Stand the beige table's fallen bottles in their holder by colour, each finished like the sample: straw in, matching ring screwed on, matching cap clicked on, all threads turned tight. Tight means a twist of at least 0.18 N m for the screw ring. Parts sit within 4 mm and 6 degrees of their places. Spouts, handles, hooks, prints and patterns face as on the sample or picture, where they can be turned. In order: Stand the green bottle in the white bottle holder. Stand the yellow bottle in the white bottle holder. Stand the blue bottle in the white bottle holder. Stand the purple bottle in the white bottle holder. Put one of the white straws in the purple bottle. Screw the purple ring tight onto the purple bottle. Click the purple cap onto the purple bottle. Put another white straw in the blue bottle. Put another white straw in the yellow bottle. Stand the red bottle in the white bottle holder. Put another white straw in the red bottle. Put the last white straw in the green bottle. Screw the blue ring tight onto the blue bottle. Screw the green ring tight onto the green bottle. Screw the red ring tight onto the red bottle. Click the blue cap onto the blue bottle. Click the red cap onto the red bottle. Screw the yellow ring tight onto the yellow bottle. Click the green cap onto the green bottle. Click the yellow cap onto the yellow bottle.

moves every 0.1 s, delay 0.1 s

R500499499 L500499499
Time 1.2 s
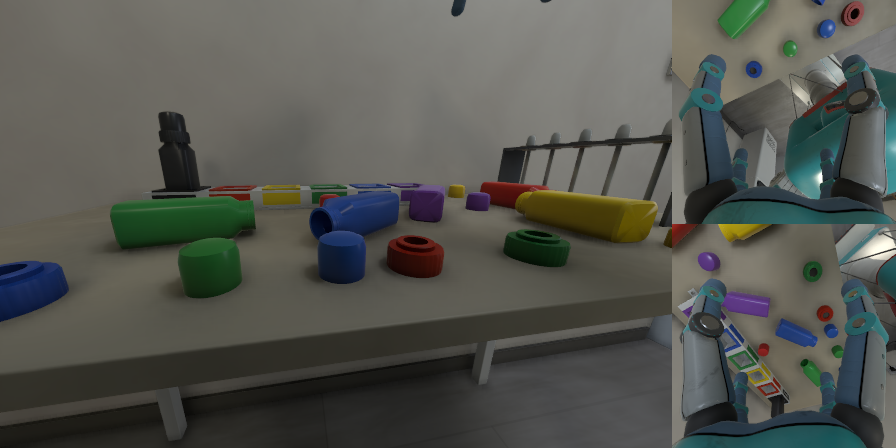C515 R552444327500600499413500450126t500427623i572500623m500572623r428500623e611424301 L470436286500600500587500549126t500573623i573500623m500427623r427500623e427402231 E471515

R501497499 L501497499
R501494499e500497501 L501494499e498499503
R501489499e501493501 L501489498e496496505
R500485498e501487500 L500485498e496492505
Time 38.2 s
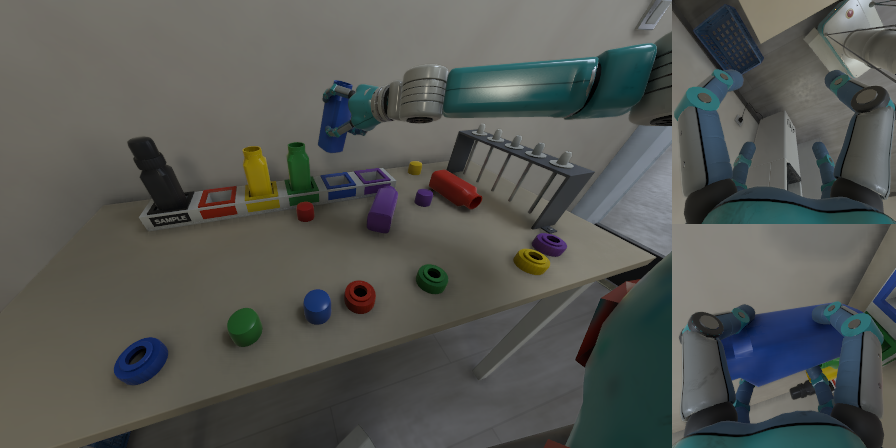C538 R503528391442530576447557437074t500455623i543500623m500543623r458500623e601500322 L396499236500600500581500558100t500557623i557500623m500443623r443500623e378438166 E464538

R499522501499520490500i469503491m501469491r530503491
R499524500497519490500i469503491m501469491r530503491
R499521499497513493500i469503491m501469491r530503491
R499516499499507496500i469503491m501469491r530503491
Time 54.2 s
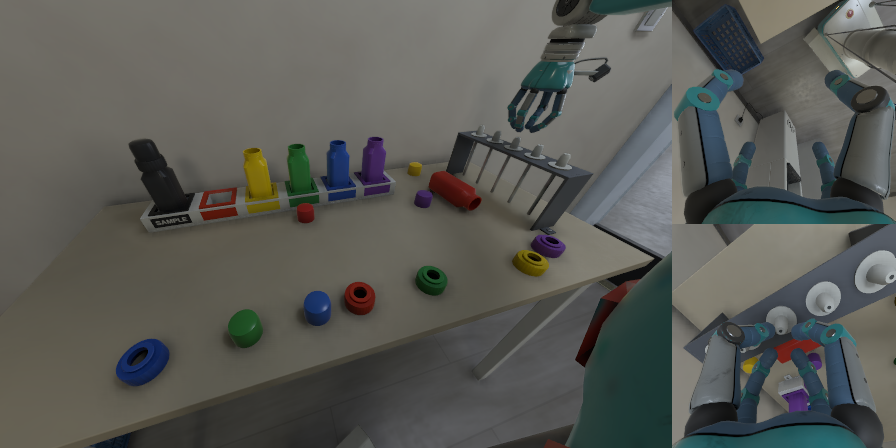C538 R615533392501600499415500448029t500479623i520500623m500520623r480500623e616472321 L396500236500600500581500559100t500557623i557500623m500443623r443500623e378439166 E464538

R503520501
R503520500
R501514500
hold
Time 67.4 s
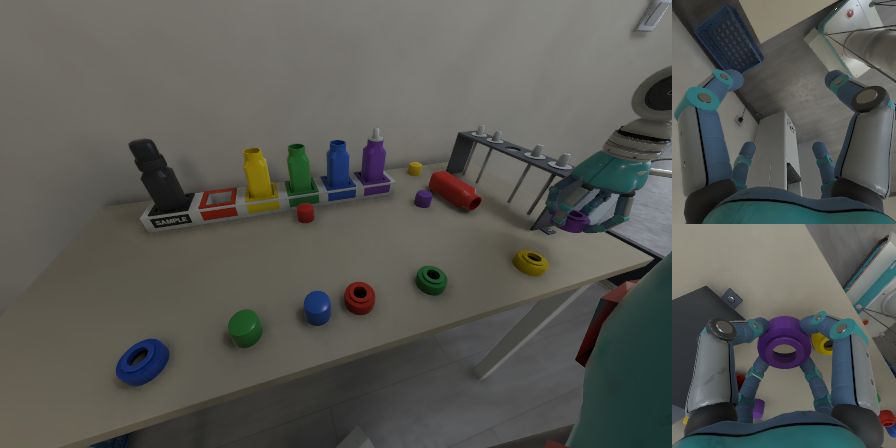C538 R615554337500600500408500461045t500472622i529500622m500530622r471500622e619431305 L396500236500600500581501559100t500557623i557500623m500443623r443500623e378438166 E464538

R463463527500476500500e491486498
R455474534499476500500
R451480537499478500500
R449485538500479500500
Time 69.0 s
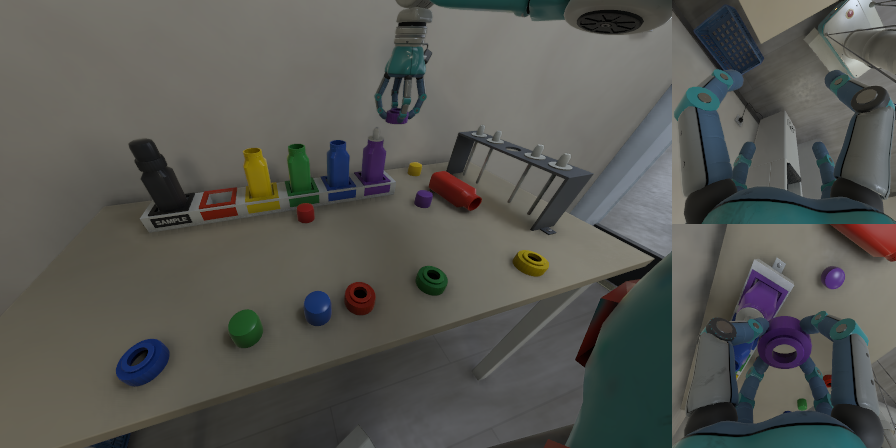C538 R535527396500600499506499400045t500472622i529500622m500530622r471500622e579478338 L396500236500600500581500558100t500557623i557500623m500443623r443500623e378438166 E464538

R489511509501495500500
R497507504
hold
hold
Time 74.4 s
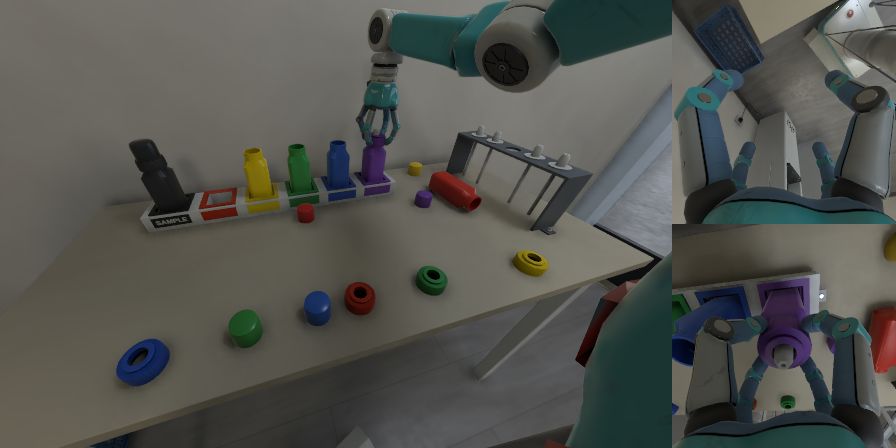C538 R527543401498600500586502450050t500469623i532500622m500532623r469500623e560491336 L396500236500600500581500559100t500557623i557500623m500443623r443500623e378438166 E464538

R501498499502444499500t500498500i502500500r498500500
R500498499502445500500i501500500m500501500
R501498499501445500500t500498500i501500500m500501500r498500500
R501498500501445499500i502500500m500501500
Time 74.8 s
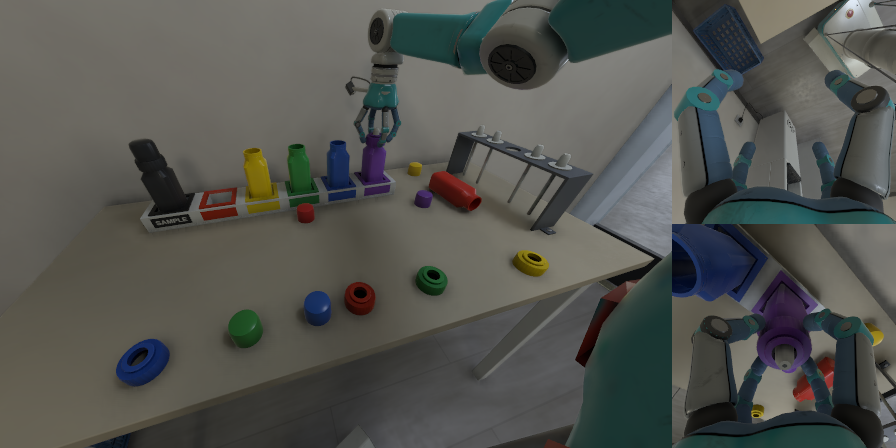C538 R527544401498600500592502539054t500467623i533500622m500534623r466500623e561490337 L396500236500600500581500558100t500557623i557500623m500443623r443500623e378438166 E464538

R500498500502445499500t500498500
R500498500502445499500m500501500r499500500
R501498499501445499500i501500501
R501498499501445499500
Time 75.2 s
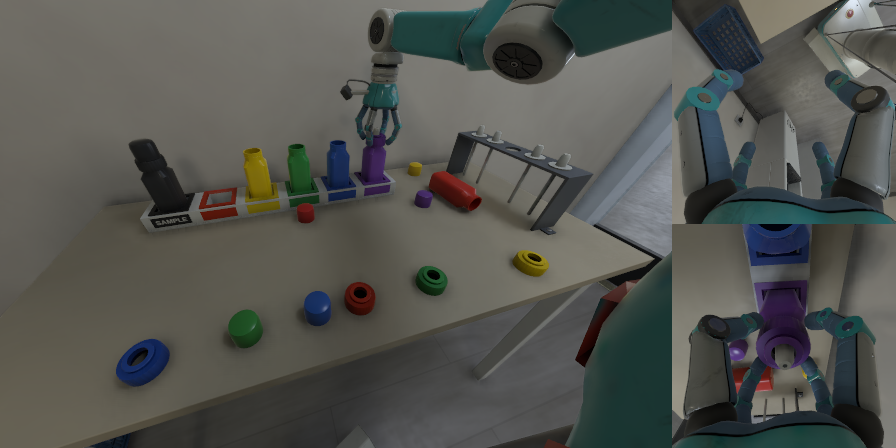C538 R527543401498600500543501590057t500465623i535500622m500535623r465500623e562489337 L396500236500600500581500558100t500557623i557500623m500443623r443500623e378438166 E464538

R500498500501445499500
R500498500501445499500
R500498499501445499500e503494502
R501498499501445499500
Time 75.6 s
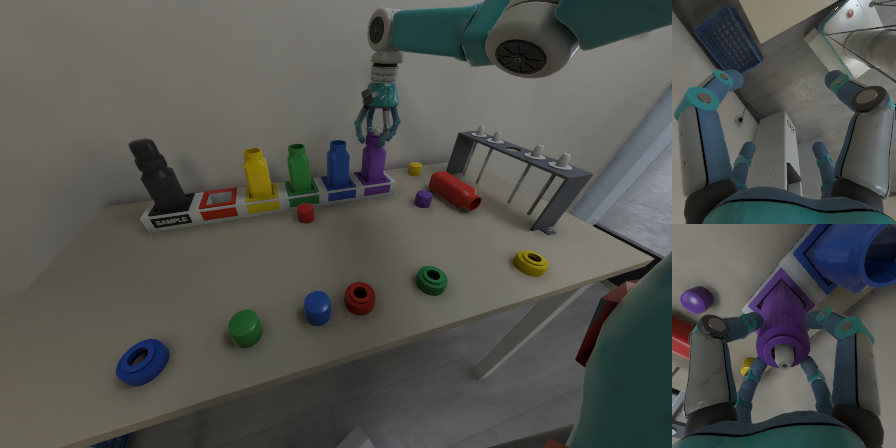C538 R527543401498600500463500593057t500465623i536500623m500535623r465500623e562488338 L396500236500600500581500558100t500557623i557500623m500443623r443500623e378438166 E464538

R501498499501445500500
R501498500501445500500
R501498500502445499500
R500498499502444499500
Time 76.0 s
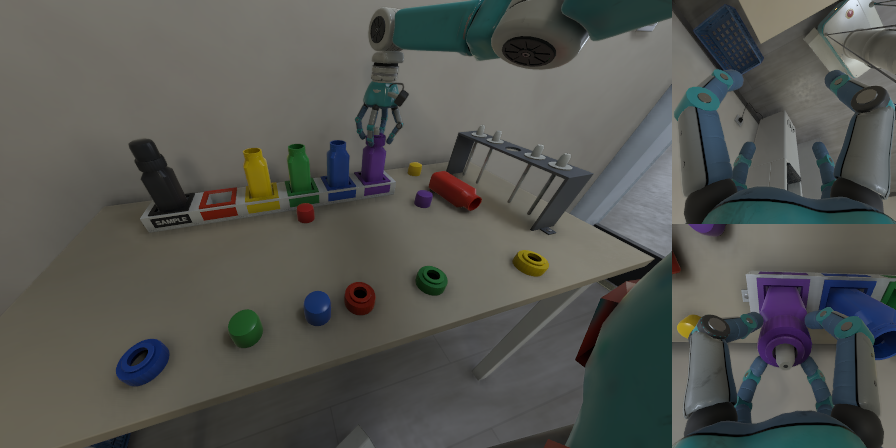C538 R528543401498600500404498526057t500465623i536500623m500535623r465500623e564486338 L396500236500600500581500558100t500557623i557500623m500443623r443500623e378438166 E464538

R500498499501444499500
R500498499501445499500
R500498499502445499500
R501499499502445499500
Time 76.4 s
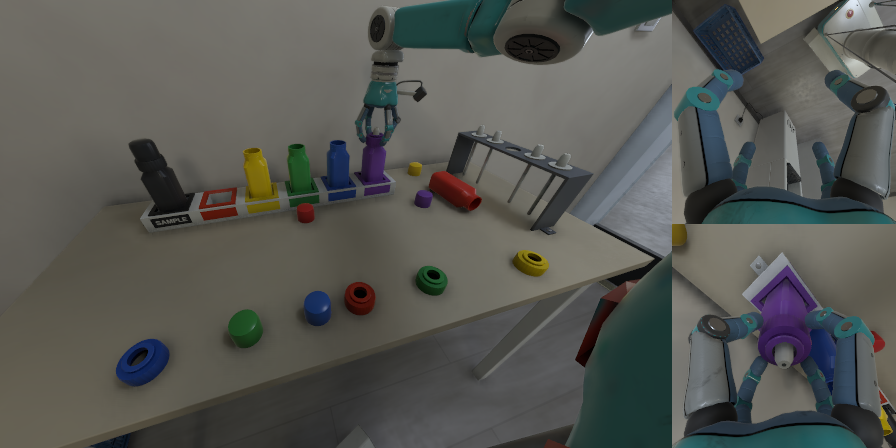C538 R527543401498600500416498446057t500465623i536500623m500535623r465500623e564485338 L396500236500600500581500559100t500557623i557500623m500443623r443500623e378438166 E464538

R501498500501449499500t500503501i495500500m500496501r503500501
R501498500501467500500t500510501m500490501r509500501
R500498499500486500500t500507500i495500500m500495500r504500500
Rt500506500i495500500m500494500r506500500
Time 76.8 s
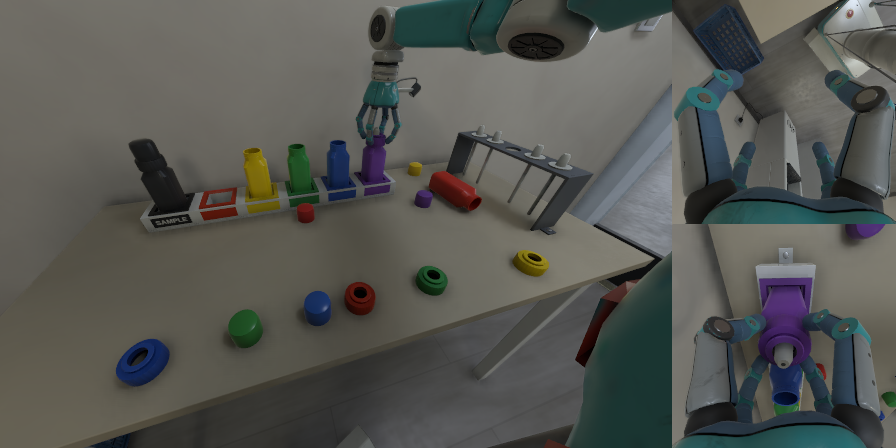C538 R528543401497600500452499412048t500469624i532500623m500531624r469500624e565484339 L396500236500600500581500559100t500557623i557500623m500443623r443500623e378438166 E464538

Rt500507497i491500497m500489496r510500497
Rt500521491i472500488m500470486r529500487
Rt500532482i458500473m500456471r542500472
R500499500500503500500t500535478i455500467m500453465r545500466
R500499499500520501500i456500468m500454466r544500467
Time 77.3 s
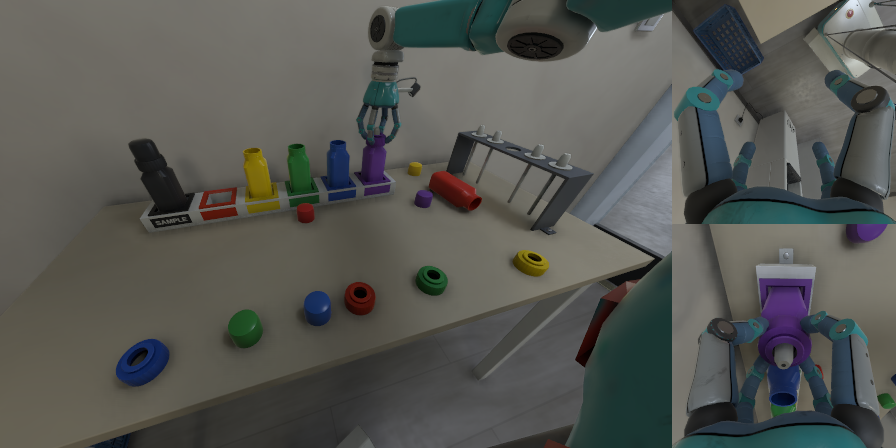C538 R528543401498600499452498412044t500472623i529500623m500529623r472500623e564484339 L396500236500600500581500559100t500557623i557500623m500443623r443500623e378438166 E464538

R500499499500538501500t500534479i456500469r544500468
R501500499499546501500
R500500499499548501500
R500501499499548501500
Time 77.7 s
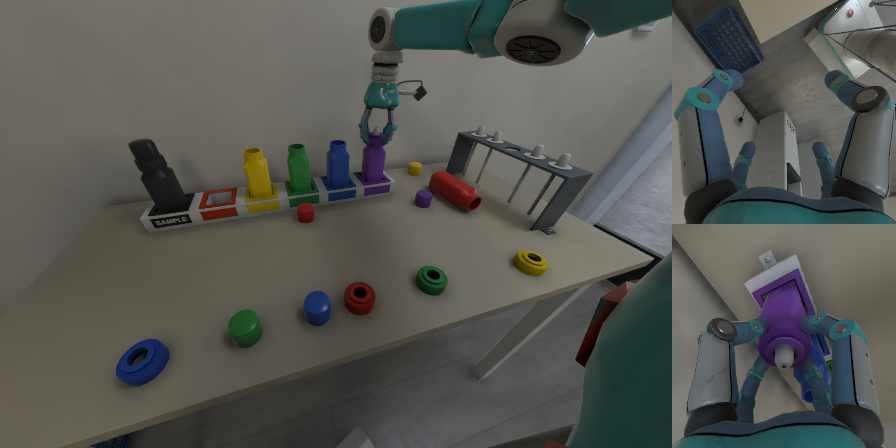C538 R528543401498600500413498450044t500472622i529500622m500530623r472500622e564485338 L396500236500600500581500559100t500557623i557500623m500443623r443500623e378438166 E464538

R500501499499548501500
R500500499498548501500
R500500499498548501500
R500500499499548501500
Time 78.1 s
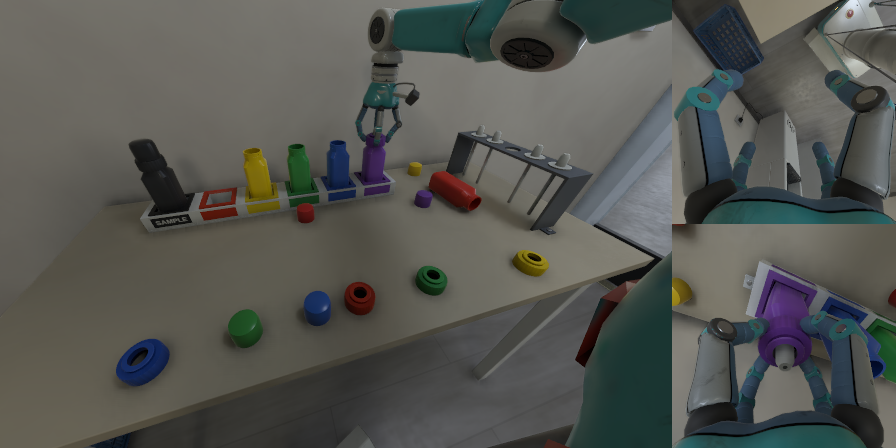C538 R528543401498600500404499528044t500472622i529500622m500530623r472500622e563487338 L396500236500600500581500559100t500557623i557500623m500443623r443500623e378438166 E464538

R500500499499548502500
R500500499499548502500
R499500500499547501500
R499500500499548501500
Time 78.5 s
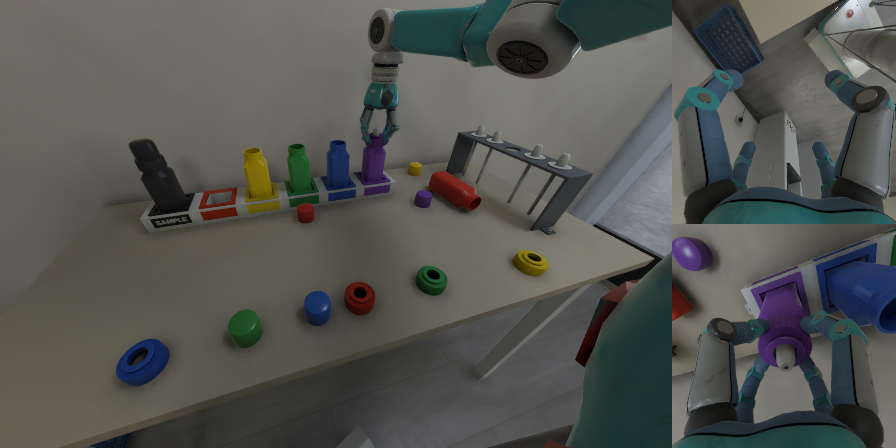C538 R528543401499600500446500584044t500472622i529500622m500530623r472500622e562488338 L396500236500600500581500558100t500557623i557500623m500443623r443500623e378438166 E464538

R500500500499548502500
R500500500499548502500
R500500500499548502500
R500500500500548501500
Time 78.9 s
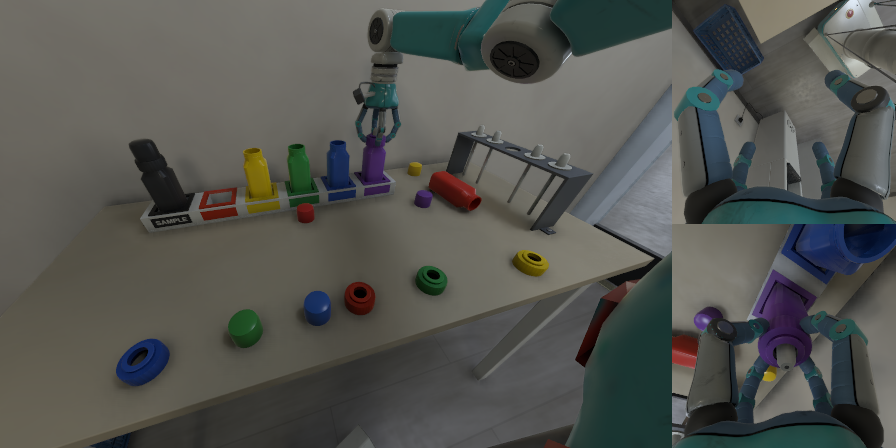C538 R528543401498600499515501599044t500472622i529500622m500530623r472500622e561490337 L396500236500600500581500559100t500557623i557500623m500443623r443500623e378438166 E464538

R500500500500547501500
R500500500499548502500
R500500500499548502500
R500500500500548501500
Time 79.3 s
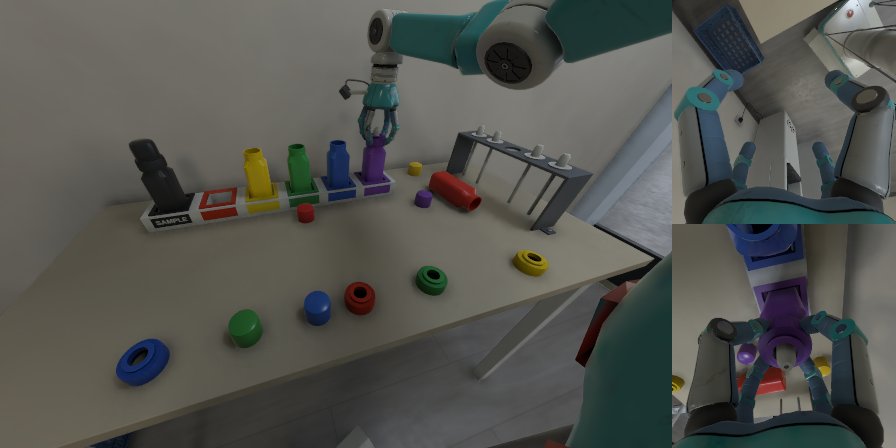C538 R528544401498600499571502571044t500472622i529500622m500530623r472500622e560491337 L396500236500600500581500559100t500557623i557500623m500443623r443500623e378438166 E464538

R500500500500546501500
R500500500500535501500
R500500500500523501500
R501500500500518501500
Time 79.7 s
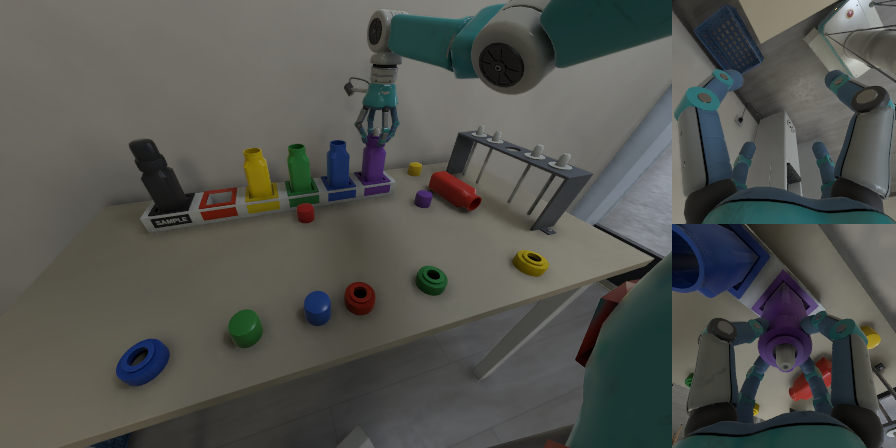C538 R527544401499600499598502520044t500472622i529500622m500529623r472500622e559492336 L396500236500600500581500559100t500557623i557500623m500443623r443500623e378438166 E464538

R501500500500517501500
R501500500501517501500i456501469r544501470
R501499500501517501500
R501499500500517501500
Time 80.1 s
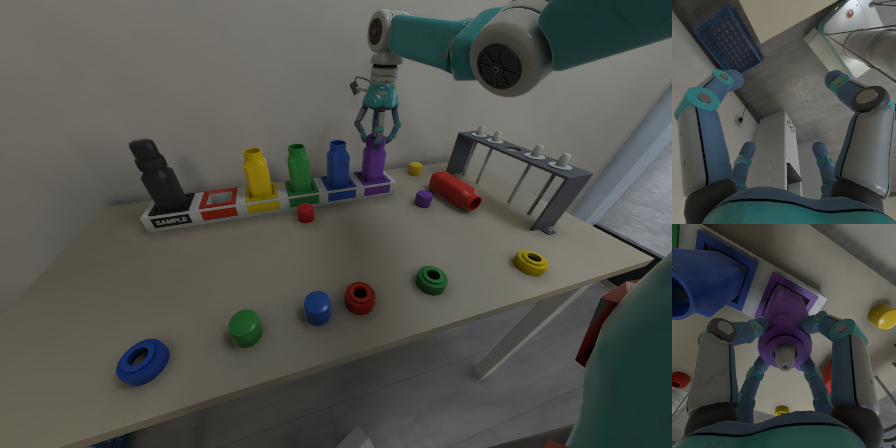C538 R528544401498600500600502491044t500472622i529500622m500529623r472500622e558493336 L396500236500600500581500559100t500557623i557500623m500443623r443500623e378438166 E464538

R500500500500517501500
R500500500500517500500
R500500500500517500500
R500500500500517501500
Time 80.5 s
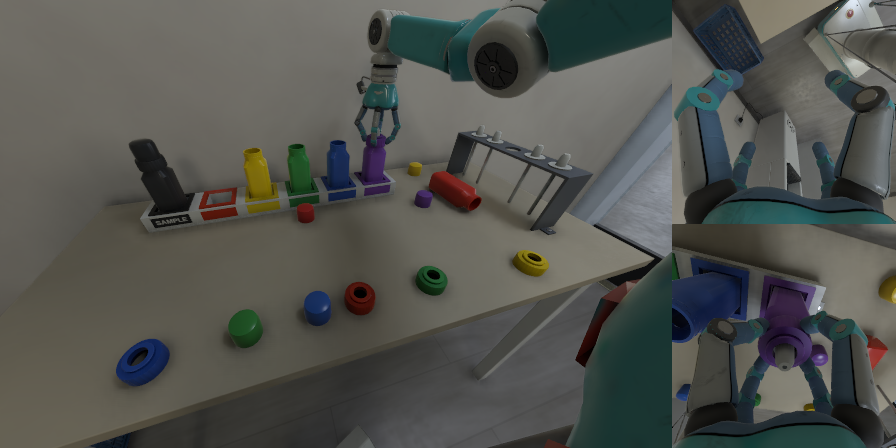C538 R527544401498600499595501469044t500472622i529500622m500529623r472500622e558493336 L396500236500600500581500559100t500557623i557500623m500443623r443500623e378438166 E464538

R501499500500499500500
hold
hold
hold
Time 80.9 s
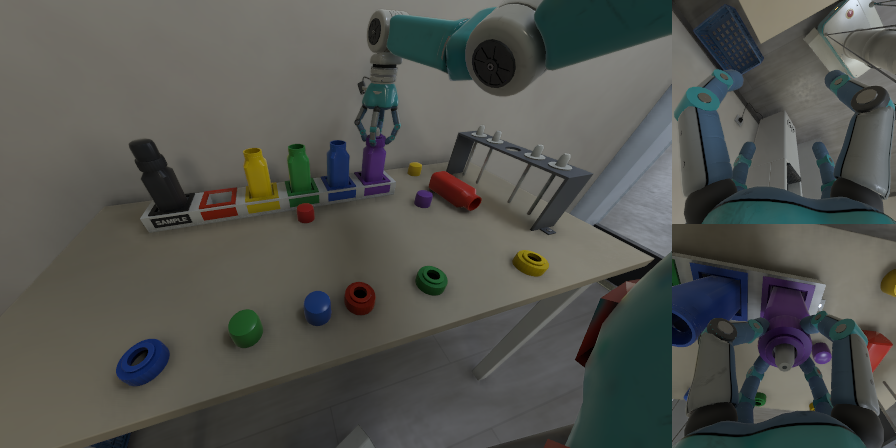C538 R527544401498600498594501467044t500472622i529500622m500529623r472500622e557492336 L396500236500600500581500558100t500557623i557500623m500443623r443500623e378438166 E464538

hold
Rt500531483i459501473m500457472r541501474
R500499499t500515494i478501491m500477491r521501491
Rt500499500i500500501m500500501r500500501
Rt500498500i501500500m500501500r499500500
Rt500498500i502500500m500503500r498500500
Rt500498500i502500500r498500500
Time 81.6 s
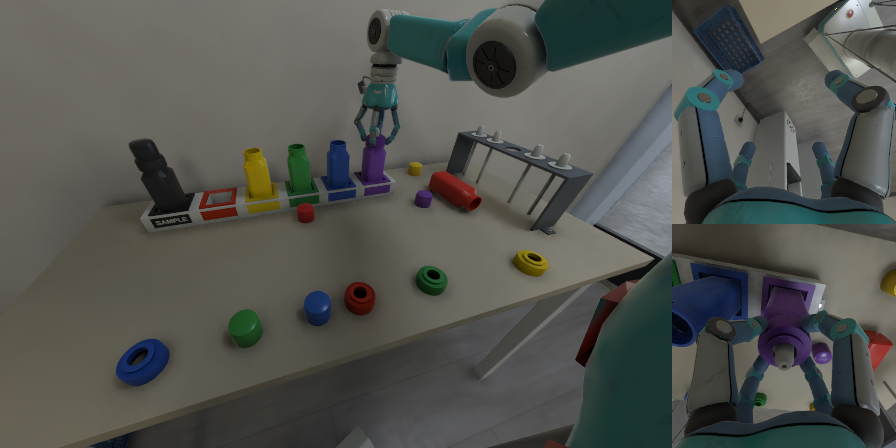C538 R527544401498600499594501467048t500470623i531500623m500531623r470500623e557493336 L396500236500600500581500559100t500557623i557500623m500443623r443500623e378438166 E464538

Ri502500500m500502500
Rr499500500
hold
R500491500t500496500i503500500m500504500r495500500
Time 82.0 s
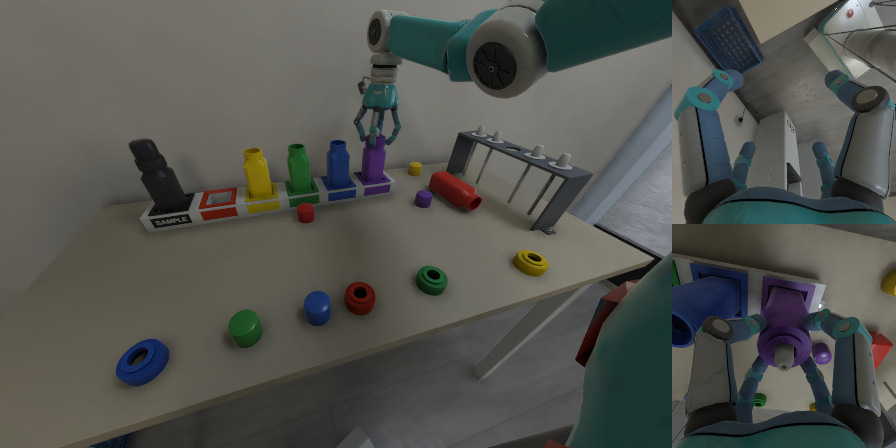C538 R527544401498600499594501467052t500468623i534500623m500533623r468500623e557493336 L396500236500600500581500559100t500557623i557500623m500443623r443500623e378438166 E464538

R501481500i503500500
R501467499500499500500t500496500i503500500
R501455498500497500500t500499500i501500500m500501500r499500500
R505456496501486500500m500499500
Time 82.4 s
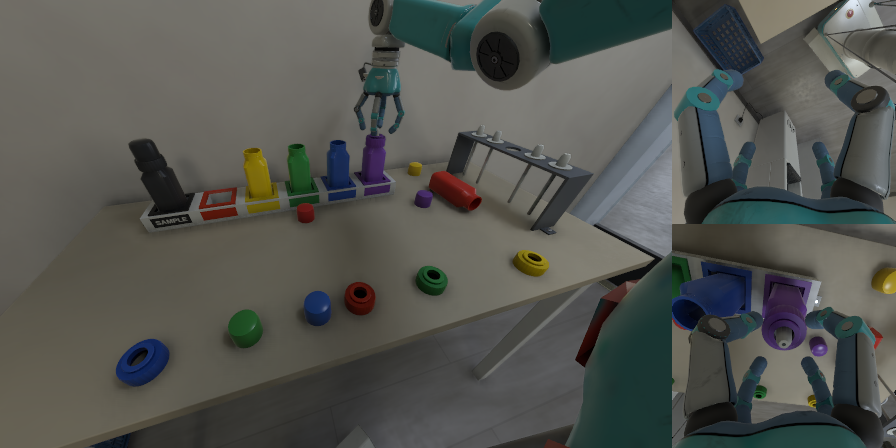C538 R527534401498600499595501468059t500464623i536500623m500537623r464500623e558491336 L396500236500600500581500559100t500557623i557500623m500443623r443500623e378438166 E464538

R513468492501471500500
R526496487500461499500
R536524482501457499500
R541541479501457499500
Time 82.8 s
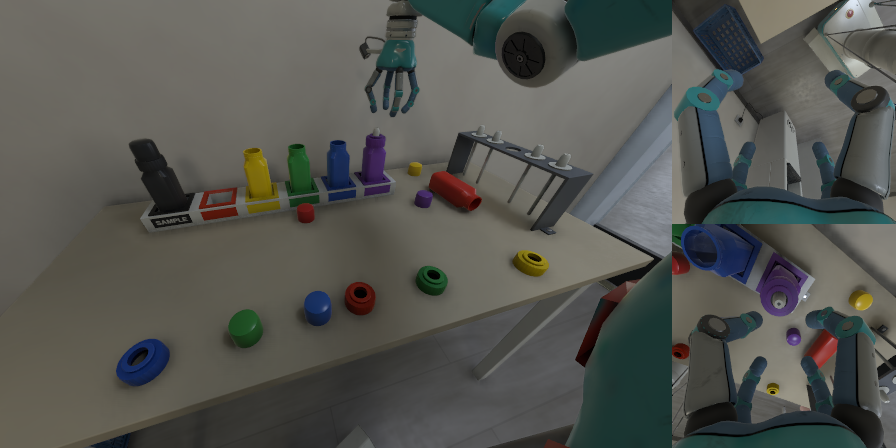C538 R535527397499600500599501513058t500464623i536500623m500536623r464500623e566490337 L396500236500600500581500559100t500557623i557500623m500443623r443500623e378438166 E464538

R542545479500458499500e551524479
R540546480500461499500
R537547481500464499500
R531546484500469499500
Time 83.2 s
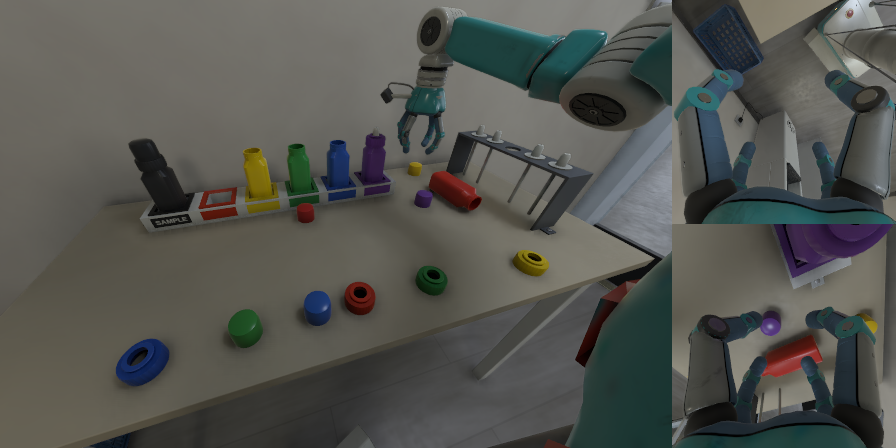C538 R555549387500600500570500572058t500464623i536500623m500536623r464500623e591503326 L396500236500600500581500558100t500557623i557500623m500443623r443500623e378438166 E464538

R525543488501475499500
R516535492501484500500
R509524496500492500500
R503513498
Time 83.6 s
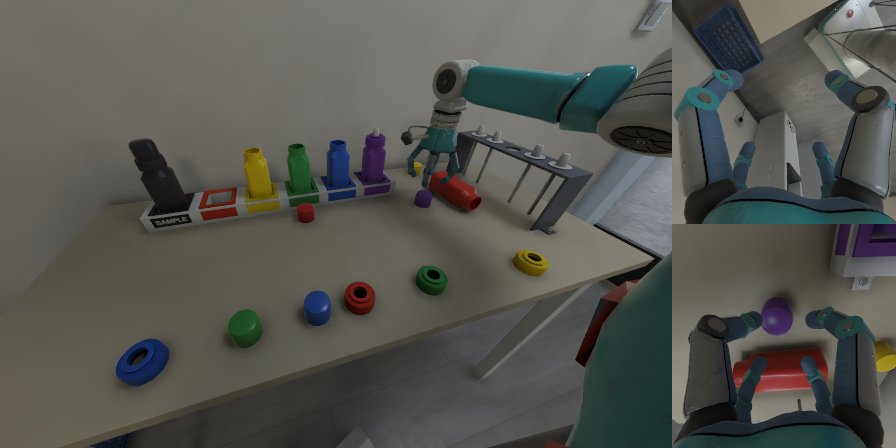C538 R562564384500600501549500587058t500464623i536500623m500536623r464500623e597507321 L396499236500600500581500559100t500557623i557500623m500443623r443500623e378438166 E464538

hold
hold
R501498500
R501499500
R499506497
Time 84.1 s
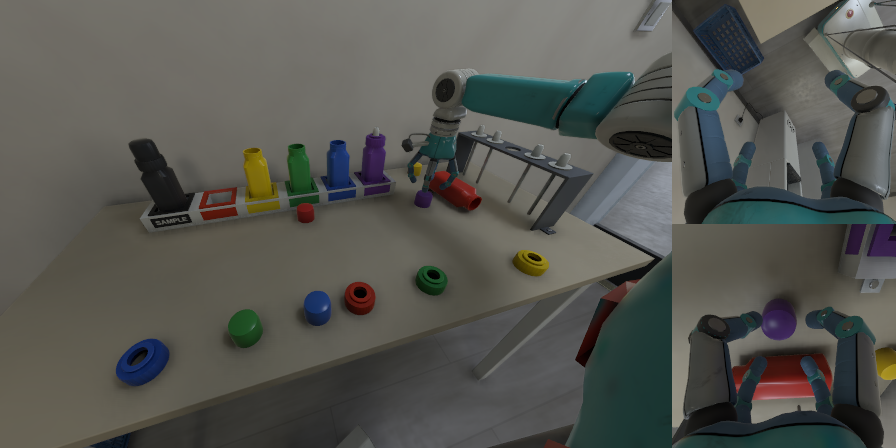C538 R563566383500600500548500588058t500464623i536500623m500536623r464500623e597508320 L396500236500600500581500559100t500557623i557500623m500443623r443500623e378438166 E464538

R497515494
R497520494
R499520497500499500500
R500514498
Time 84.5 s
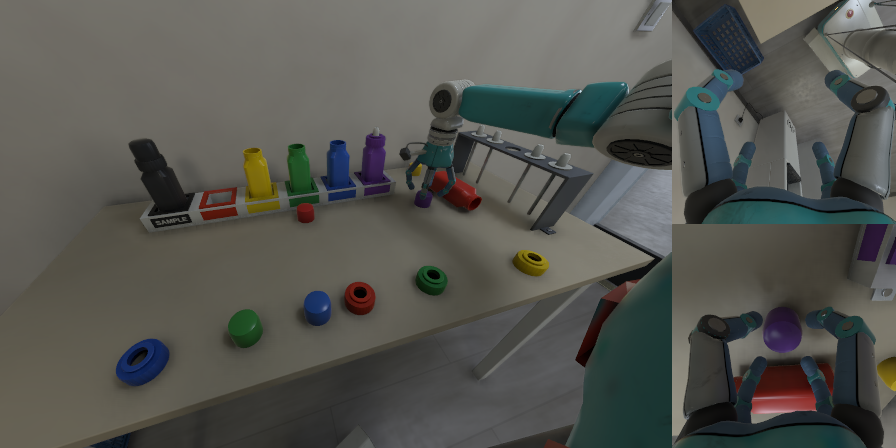C538 R562573382500600500548500588058t500464623i536500623m500536623r464500623e595511318 L396500236500600500581500559100t500557623i557500623m500443623r443500623e378438166 E464538

R500505499
hold
Rt500501500i498500500m500498500r501500500
Rt500510500i490500500m500490500r510500500
Rt500512500i488500500m500488500r511500500
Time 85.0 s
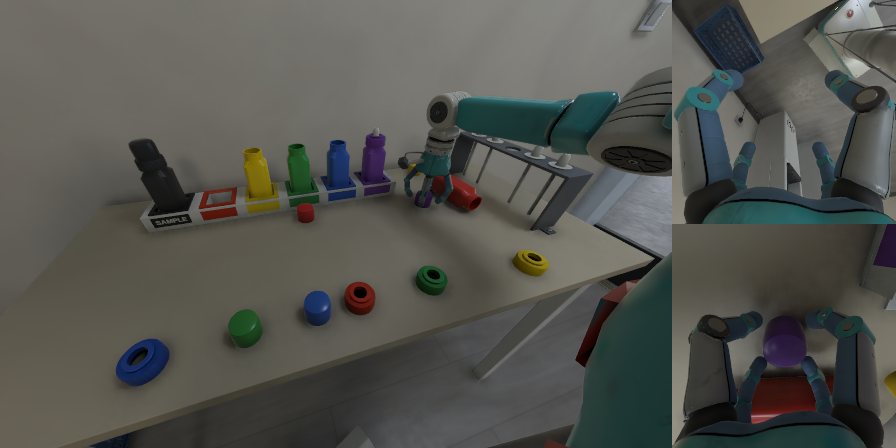C538 R562576381500600500548500588058t500464623i536500623m500535623r464500623e595512318 L396500236500600500581500559100t500557623i557500623m500443623r443500623e378438166 E464538

Rt500512500i488500500m500489500r512500500
R501499500t500503499i495500499m500495499r505500499
Rt500507497i488500496m500487495r511500496
Rt500513494i480500491m500478490r520500491
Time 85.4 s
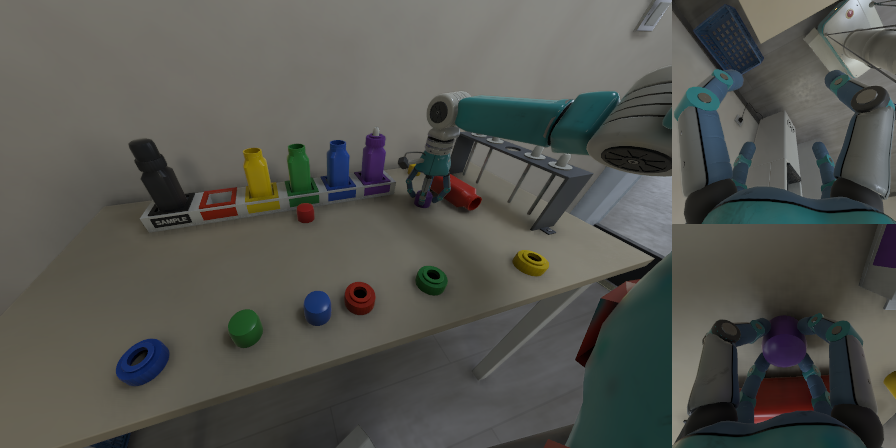C538 R562576382500600500547500588040t500474624i527500624m500527624r473500624e595512318 L396500236500600500581500559100t500557623i557500623m500443623r443500623e378438166 E464538

Rt500516493i478500489m500477489r522500490
Ri479500490
hold
Rt500514494
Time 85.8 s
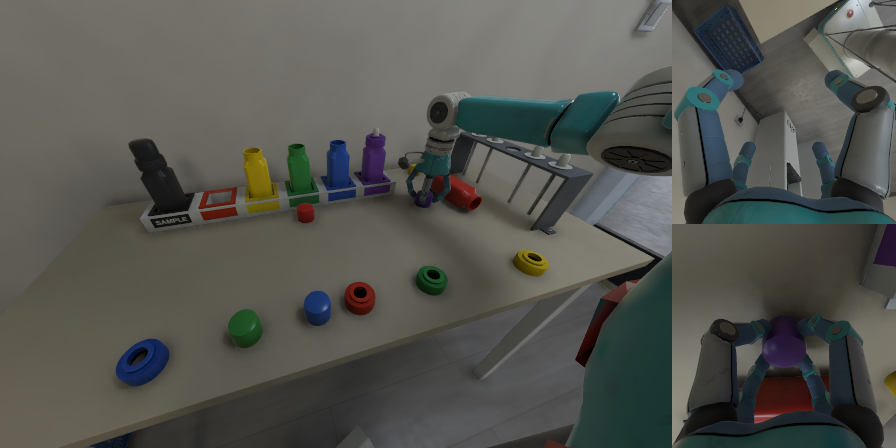C538 R562576382500600500548500588038t500474622i525500622m500526623r474500622e595512318 L396500236500600500581500558100t500557623i557500623m500443623r443500623e378438166 E464538

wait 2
R500488499t500517492i476500488m500474487r525500488
R500476499t500525486i466500478m500464477r535500478
R500462500500499500500t500526485i465500477m500463476r536500477
R500451500500497500500i464500477
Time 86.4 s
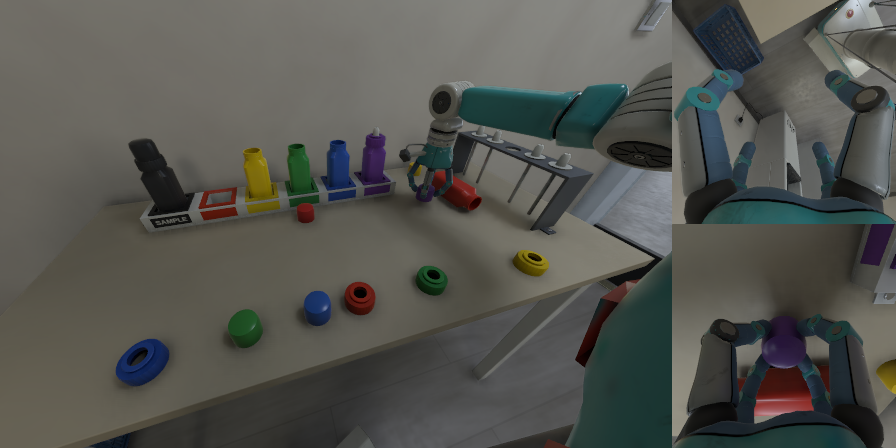C538 R562569381500600500547500588037t500475622i525500622m500525622r474500622e596511318 L396500236500600500581500559100t500557623i557500623m500443623r443500623e378438166 E464538

R497442502500492500500m500463476
R490439505499487500500
R476444513499484500500
R462453521500482500500
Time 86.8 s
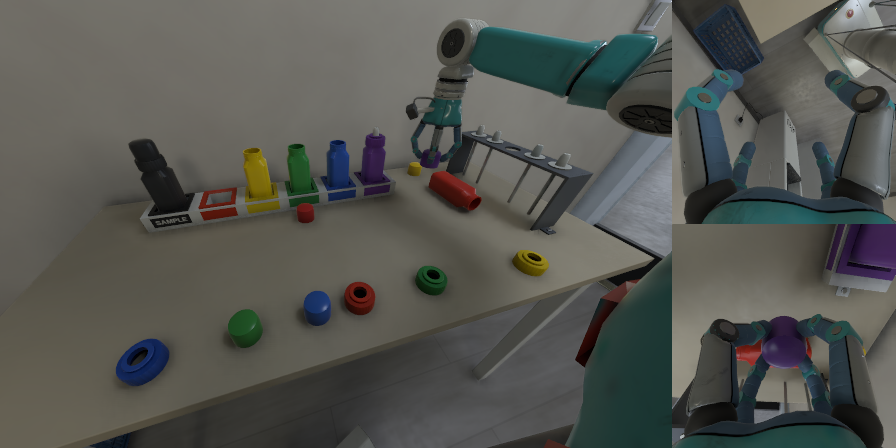C538 R556542385500600500531500595037t500475622i525500622m500525622r475500622e596499326 L396499236499600500581500559100t500557623i557500623m500443623r443500623e378438166 E464538

R454461526500483499500
R451468528500484499500
R453477526500485500500
R459486523501487500500
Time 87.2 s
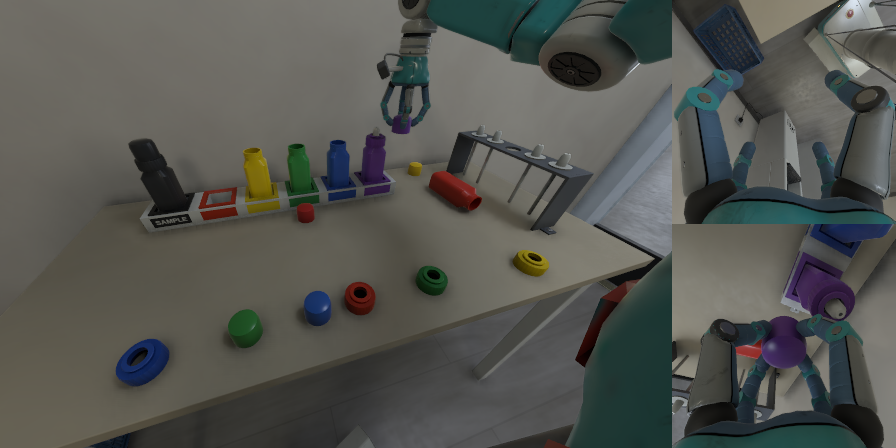C538 R536529396500600499506501600037t500475622i525500622m500525622r475500622e574488337 L396500236500600500581500558100t500557623i557500623m500443623r443500623e378438166 E464538

R473499515501491500500
R487508507
R497508502500499500500
hold
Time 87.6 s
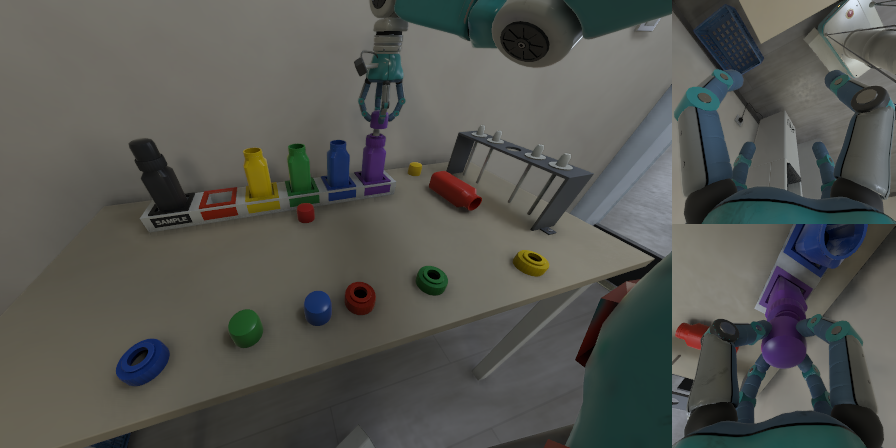C538 R528531401500600500498500600037t500475622i525500622m500525622r475500622e563485338 L396500236500600500581500558100t500557623i557500623m500443623r443500623e378438166 E464538

hold
hold
hold
R500505500501500500500
R498510501502500500500
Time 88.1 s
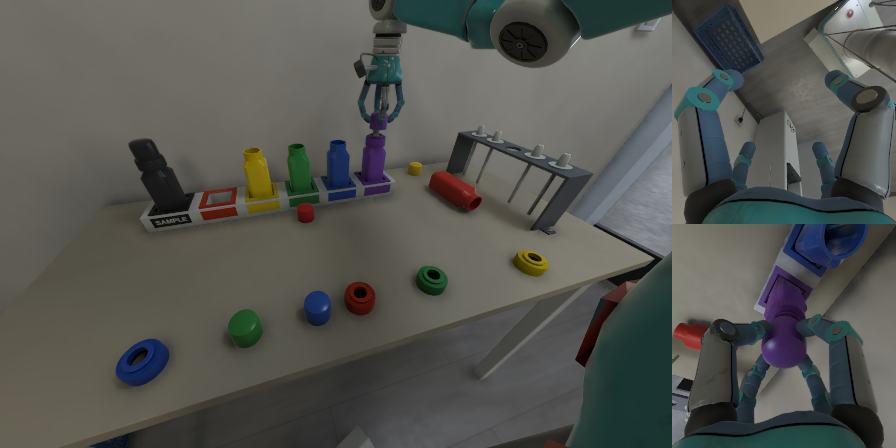C538 R528531401500600500498500600037t500475622i525500622m500525622r475500622e563485338 L396500236500600500581500559100t500557623i557500623m500443623r443500623e378438166 E464538

R498511500
R500508499
R501504499
hold
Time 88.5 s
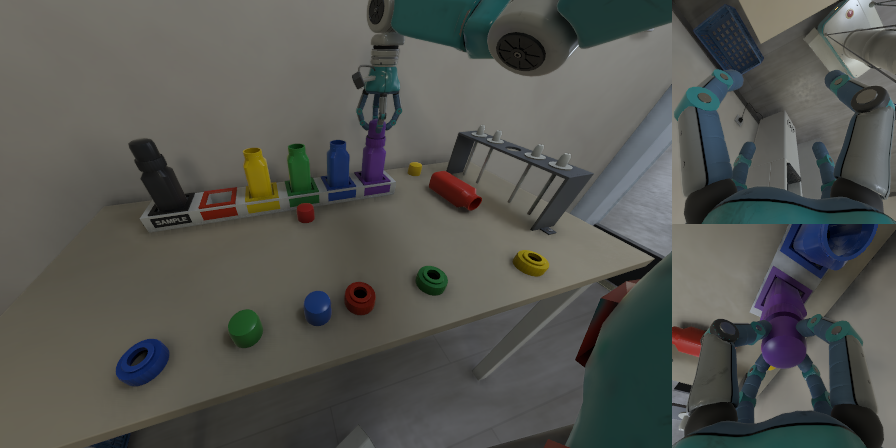C538 R527536401500600501498499600037t500475622i525500622m500525622r475500622e563487338 L396500236500600500581500559100t500557623i557500623m500443623r443500623e378438166 E464538

hold
R500499500t500529482i460500471m500458469r541500470
R500502500t500535475i455500460m500453458r546500459
R501504499t500536474i454500458m500453456r546500457
R501507499m500453455r546500457
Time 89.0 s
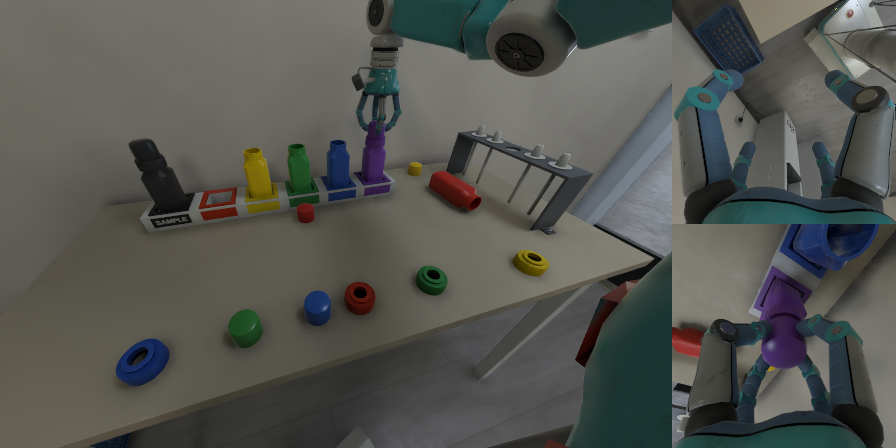C538 R527537401500600502498498600036t500476622i524500622m500525622r475500622e563488338 L396500236500600500581500559100t500557623i557500623m500443623r443500623e378438166 E464538

R501509500t500535474
R501512500
R501514500
R501517499
